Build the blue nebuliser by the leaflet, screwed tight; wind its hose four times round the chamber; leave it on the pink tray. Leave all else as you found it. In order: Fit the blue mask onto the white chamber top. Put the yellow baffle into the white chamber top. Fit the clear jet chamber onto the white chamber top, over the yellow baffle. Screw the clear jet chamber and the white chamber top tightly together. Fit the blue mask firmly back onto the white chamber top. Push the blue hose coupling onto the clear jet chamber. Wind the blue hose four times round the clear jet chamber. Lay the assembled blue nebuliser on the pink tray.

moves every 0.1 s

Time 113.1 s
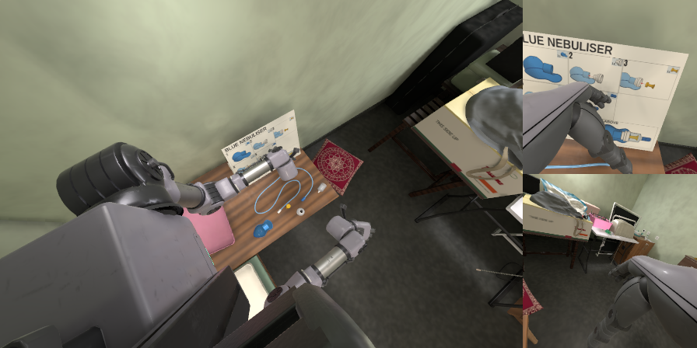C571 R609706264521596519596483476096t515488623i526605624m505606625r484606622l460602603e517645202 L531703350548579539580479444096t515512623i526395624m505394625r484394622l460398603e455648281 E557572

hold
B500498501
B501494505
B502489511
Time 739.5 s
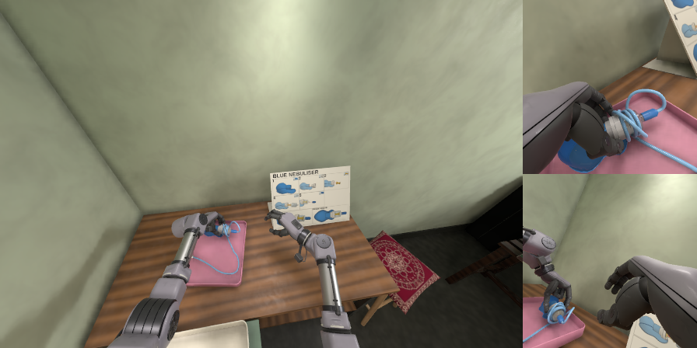C540 R508658358430560539471426560038t515520625i523573625m505573625r489540566l473538559e545643246 L449690375535594502485508402036t514485624i523429626m505440626r488457556l472459551e437629273 E506540

L500502501496500501500
L500502501496500501500
L500502500497500501500
hold
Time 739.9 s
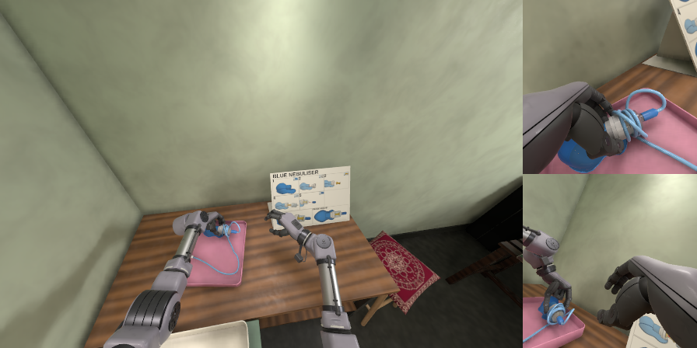C540 R508658358430560539471426560038t515520625i523573625m505573625r489540566l473538559e545643246 L449691376534594498485503401036t514485624i523429626m505440626r488457556l472459551e438625276 E506540

L500501500499500500500i499509498m500506498
L500500500t501490499i500503499m500498499r500501502l500501502
Lt501500500i501493500m500484501r500501505l500501504
Lt501507500i501487499m500481500r500503507l501503506
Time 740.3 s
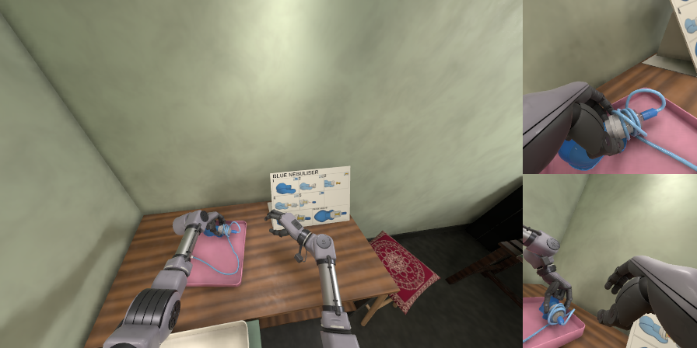C540 R508658358430560539471426560038t515520625i523573625m505573625r489540566l473538559e545643246 L449691375534594497485503401042t515484624i523424626m505431626r488458559l472460554e438624276 E506540

Lt501509500i501488499m500479500r500501506l500501505
Lm500487499r500501505l500501504
Lt500503500r500501504l500501503
Ll500501502
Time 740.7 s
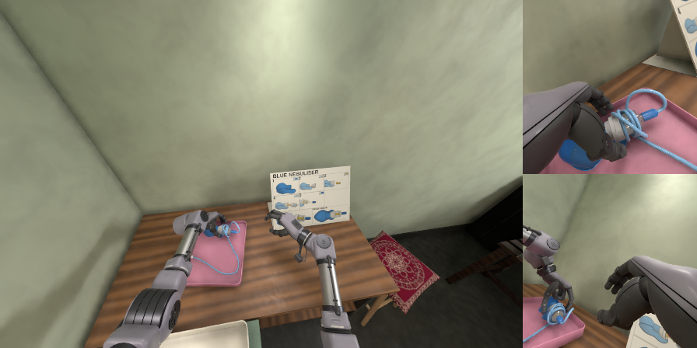C540 R508658358430560539471426560038t515520625i523573625m505573625r489540566l473538559e545643246 L449691376534594497485503401064t515493624i524414625m505415625r489460566l473463559e438624276 E506540

hold
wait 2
L499494501
L498488502
L497484502
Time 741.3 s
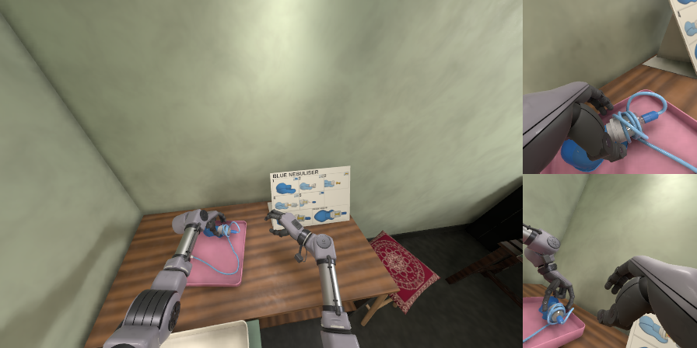C540 R508658358430560539471426560038t515520625i523573625m505573625r489540566l473538559e545643246 L448689376534594497485503401064t515493624i524414625m505414625r489460566l473463559e437625276 E506540

L496482501
L495477498
L494472495
L493468488
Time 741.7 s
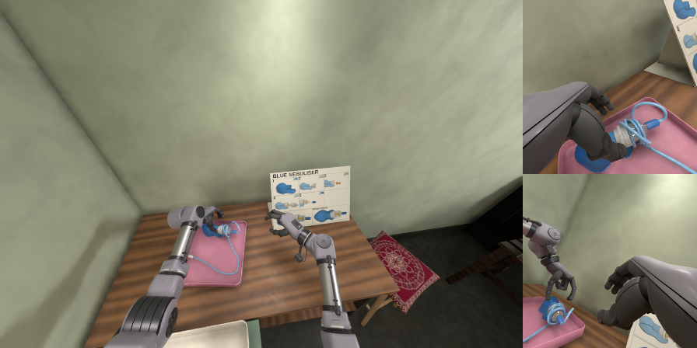C540 R508658358430560539471426560038t515520625i523573625m505573625r489540566l473538559e545643246 L446680375534594497485503401064t515493624i524414625m505414625r489460566l473463559e436629273 E506540

L491464481
L489463474
L489461471
L489461470
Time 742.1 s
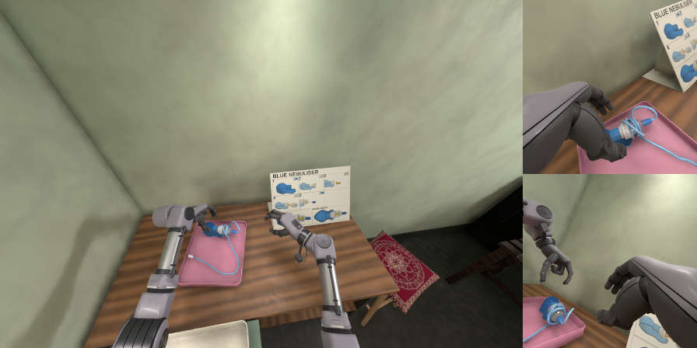C540 R508658358430560539471426560038t515520625i523573625m505573625r489540566l473538559e545643246 L442664366534594498485503401064t515493624i524414625m505414625r489460566l473463559e430637264 E506540

L490462472
L493475481
L497490492
L500499499
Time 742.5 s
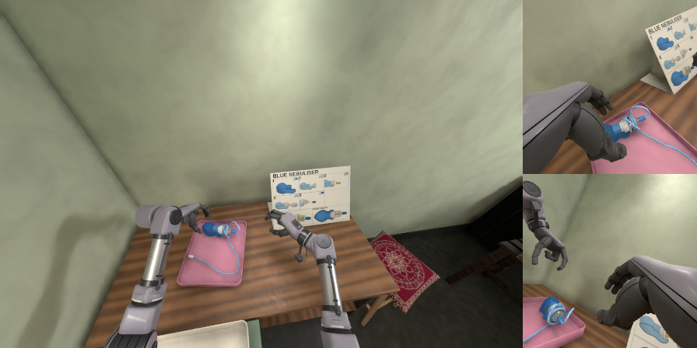C540 R508658358430560539471426560038t515520625i523573625m505573625r489540566l473538559e545643246 L439654358534594498485503401064t515493624i524414625m505414625r489460566l473463559e425640260 E506540

hold
hold
hold
hold
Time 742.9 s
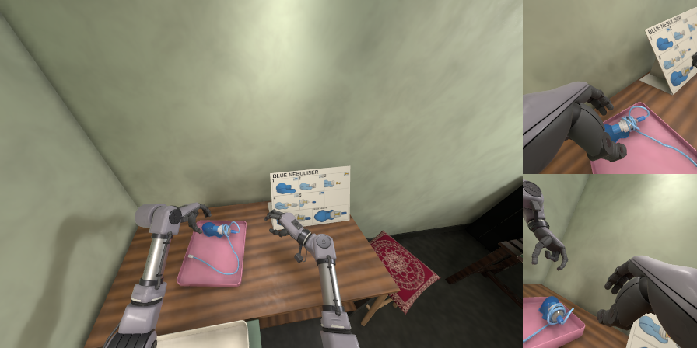C540 R508658358430560539471426560038t515520625i523573625m505573625r489540566l473538559e545643246 L439654358534594497485503401064t515493624i524414625m505414625r489460566l473463559e425640260 E506540

hold
hold
hold
hold
